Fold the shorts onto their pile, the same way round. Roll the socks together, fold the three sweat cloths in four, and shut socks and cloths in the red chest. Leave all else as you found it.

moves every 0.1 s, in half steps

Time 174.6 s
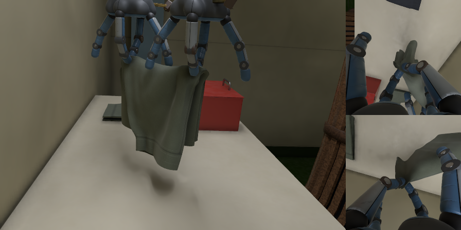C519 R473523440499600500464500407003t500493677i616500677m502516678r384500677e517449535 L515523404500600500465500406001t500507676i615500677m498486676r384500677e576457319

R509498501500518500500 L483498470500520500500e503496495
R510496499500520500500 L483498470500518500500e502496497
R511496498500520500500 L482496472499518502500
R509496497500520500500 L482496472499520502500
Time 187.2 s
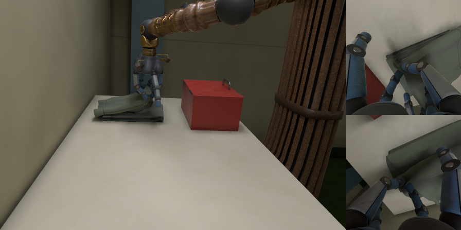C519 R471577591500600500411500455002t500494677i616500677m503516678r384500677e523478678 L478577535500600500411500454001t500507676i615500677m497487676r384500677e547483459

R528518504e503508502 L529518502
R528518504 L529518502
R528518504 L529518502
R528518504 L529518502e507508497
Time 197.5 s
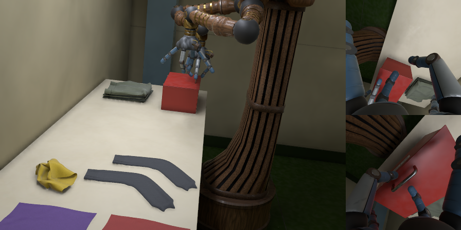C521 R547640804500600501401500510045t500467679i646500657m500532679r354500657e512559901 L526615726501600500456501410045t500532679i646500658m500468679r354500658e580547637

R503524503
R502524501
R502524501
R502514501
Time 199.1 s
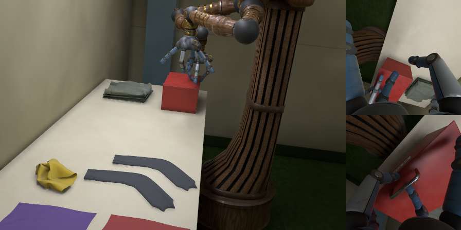C521 R547646804500600500401500510027t500473679i646500657m500519679r354500657e513563901 L526615726501600500456501410045t500532679i646500658m500468679r354500658e580548637

Rm500495500
Rm500495500
Rm500495500
Rm500495500
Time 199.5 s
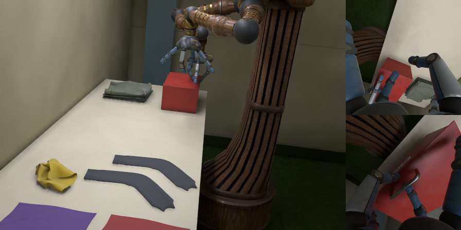C521 R547646804500600500401500510021t500473679i646500657m500513679r354500657e513562901 L526615726501600500456501410045t500532679i646500658m500468679r354500658e580548637

Rm500495500
Rm500495500
Rm500495500
Rt500506498i499500501m500495497
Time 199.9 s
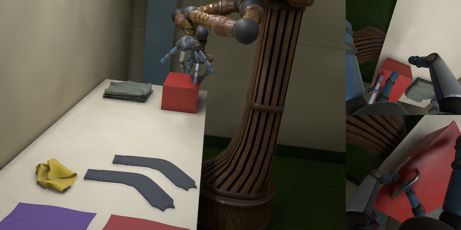C521 R547646804500600500401500510015t500473679i646500657m500508679r354500657e513562901 L526615726501600500456501410045t500532679i646500658m500468679r354500658e580548637

Rt500514493i495500504m500484489r504500503
Rt500522489i492500506m500475481r508500506
Rt500523487i492500506m500477482r508500507
Rt500521488i492500506m500481485r508500506
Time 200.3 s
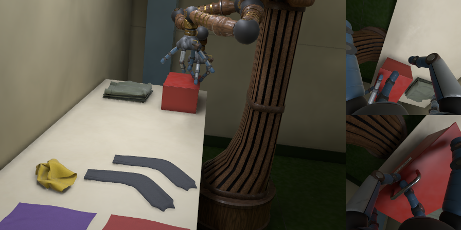C521 R548647804501600500401501510003t500477678i639500663m500499673r361500663e513563901 L526615726501600500456501410045t500532679i646500658m500468679r354500658e580548637

Ri492500506r508500506
Ri492500505r508500506
Ri492500505r508500505
Ri492500505r508500505
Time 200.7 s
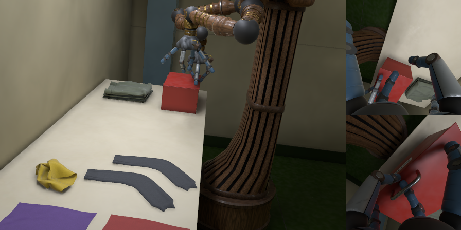C521 R548647804502600500401502510002t500477678i629500669m500499672r371500670e513563901 L526615726501600500456501410045t500532679i646500658m500468679r354500658e580548637

hold
Ri493500504m500482486r507500504
Ri493500504r506500503
Ri493500504
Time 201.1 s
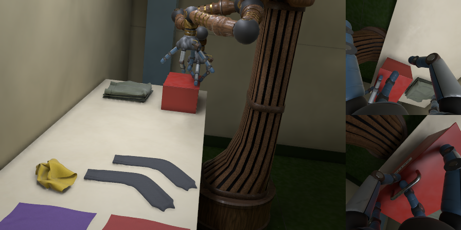C521 R548647804502600500401502510002t500477678i621500674m500499672r379500675e513563901 L526615726501600500456501410045t500532679i646500658m500468679r354500658e580548637

Ri494500503r504500502
Ri495500503r504500502
hold
hold
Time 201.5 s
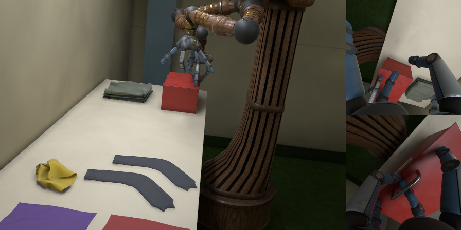C521 R548647804502600500401502510002t500477678i616500677m500499672r383500677e513563901 L526615726501600500456501410045t500532679i646500658m500468679r354500658e580548637

hold
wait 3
R495492502
R495486502499500504500
R492480503499500502500
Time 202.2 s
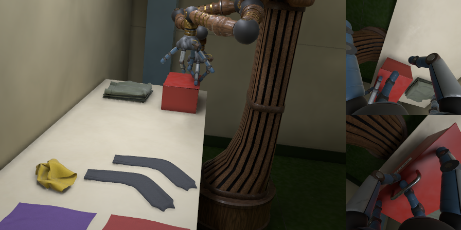C521 R548646804503600500401503510003t500477678i615500677m500499673r383500677e513563902 L526615726501600500456501410045t500532679i646500658m500468679r354500658e580548637

R490476503
R489472502500502500500e495478502
R489468502500502500500
R486466503500500500500
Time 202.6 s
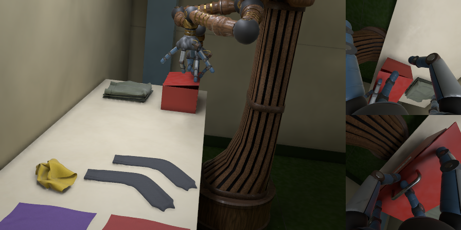C521 R546640804507600500401507510005t500477678i615500677m500502674r383500677e513560903 L526615726501600500456501410045t500532679i646500658m500468679r354500658e580548637

R484468502498500499500
R484468502500500500500
R483468504499500502500
R488478504m500476482r501500500
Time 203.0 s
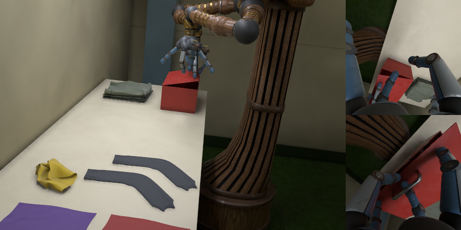C521 R544634804512599499401512510008t500477678i615500677m500505676r383500677e513557906 L526615726501600500456501410045t500532679i646500658m500468679r354500658e580548637

R492490503500502504500
hold
hold
R484478502500500506500
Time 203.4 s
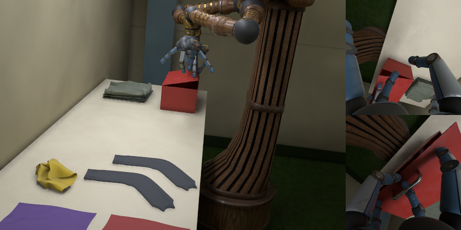C521 R544634804513599499401513510008t500477678i615500677m500505676r384500677e513557906 L526615726501600500456501410045t500532679i646500658m500468679r354500658e580548637

R471460504500500504500e494466504
R469458503499500502500e495466507
R475466503499500502500
R477466504499502502500t500518490m500469477r501500500
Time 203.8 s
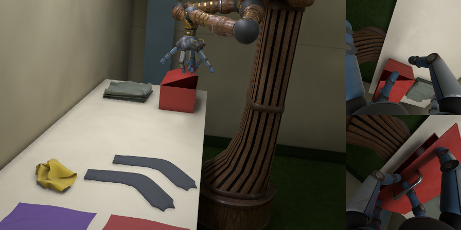C521 R539627805517598498402517510013t500478677i615500677m500510679r384500677e513553909 L526615726501600500456501410045t500532679i646500658m500468679r354500658e580548637

R474464505499502502500
R473464504499500502500
R470466506501500503500t500516491m500465474
R468466505501500503500
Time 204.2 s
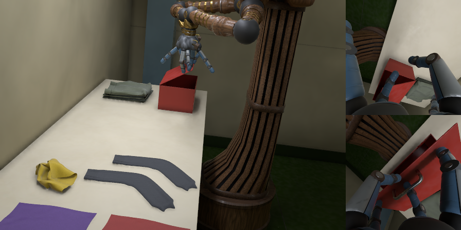C521 R534620805524597498403524510016t500479677i615500677m500514681r385500677e514551911 L526615726501600500456501410045t500532679i646500658m500468679r354500658e580548637

R466466504500500504500
R466468504500502504500t500514493m500461471
R466470506500502504500
R466470506500500504500t500512494m500458469e496472500
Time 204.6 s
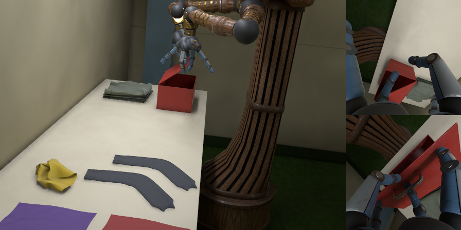C521 R528615806531595497405531510019t500478677i615500677m500517682r385500677e514550912 L526615726501600500456501410045t500532679i646500658m500468679r354500658e580548637

R464470505500500506500
R463472507500500506500
R461474506500502504500t500518492m500457468
R459476506500502504500
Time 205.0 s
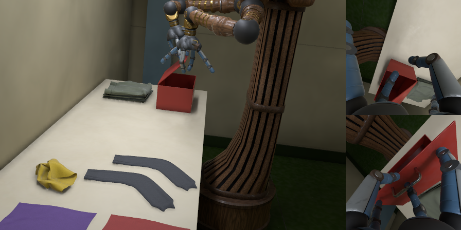C521 R521611806536593496407536510024t500474679i615500677m500518683r385500677e514548912 L526615726501600500456501410045t500532679i646500658m500468679r354500658e580548637

R459478506500500504500
R459478506499500502500
R461478506499500497500t500518492m500454466
R461480506498500493500
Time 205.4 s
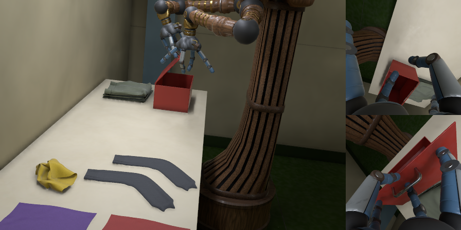C521 R513608807545589495411545509024t500475679i615500677m500519683r385500677e513549910 L526615726501600500456501410045t500532679i646500658m500468679r354500658e580548637

R461482506499500491500e492488486
R459486506499502491500t500517491m501454465e492494482
R457490507499502491500e493502480
R455494506498500489500e490502475
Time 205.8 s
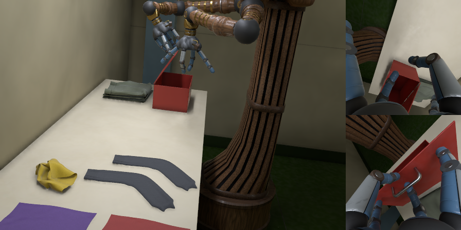C521 R505606808559581494420559508023t500473680i615500677m500516682r385500677e512550906 L526615726501600500456501410045t500532679i646500658m500468679r354500658e580547637

R459496506499500491500e488484476
R474496505501500498500e494480489
Rt500520490m500458466e497484497
hold
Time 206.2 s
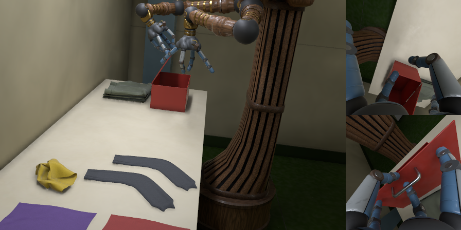C521 R501606808564576494424565508021t500473680i615500677m500513681r385500677e510550902 L526615726501600500456501410045t500532679i646500658m500468679r354500658e580547637

hold
L499500502500484500500
L497504501500466500500
L495506502498462499500
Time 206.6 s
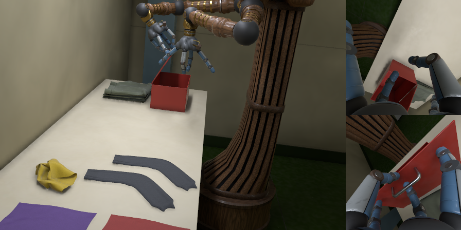C521 R501606808564577494424564508021t500473680i615500677m500513681r385500677e510549902 L525616726501600501471501404045t500532679i646500658m500468679r354500658e580549638

L495506502498462499500
L497506503499462502500
L497506501499462502500
Rt500520491m500457466 L497506501500462500500
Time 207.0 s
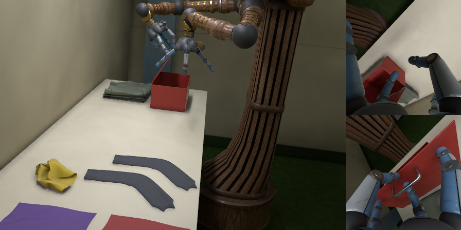C521 R501606808564577494424564508021t500473680i615500677m500513681r385500677e510549902 L524617726501600500500500400045t500532679i646500658m500468679r354500658e580552638

L497506501500462500500
L497506503500462500500
L495506502500462500500
L495506502497462501500
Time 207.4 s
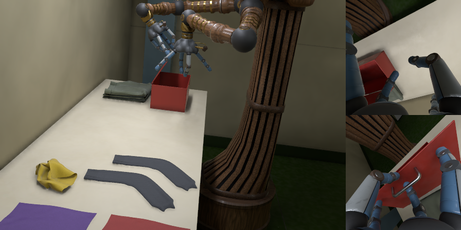C521 R501606808564577494424564508021t500473680i615500677m500513681r385500677e510549902 L522619726501600500530500405045t500532679i646500658m500468679r354500658e580557639

L497506501497464501500
L497506501500464500500
L497506501500462500500e497512503
L497506503500462500500
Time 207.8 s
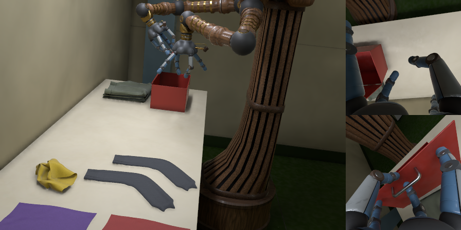C521 R501606808564577494424564508021t500473680i615500677m500513681r385500677e510549902 L521621725501600500556500417045t500532679i646500658m500468679r354500658e579560640

L497506503500462500500
L495504502499462502500e490482498
L497506503499464502500e487466495
L496506509500464500500
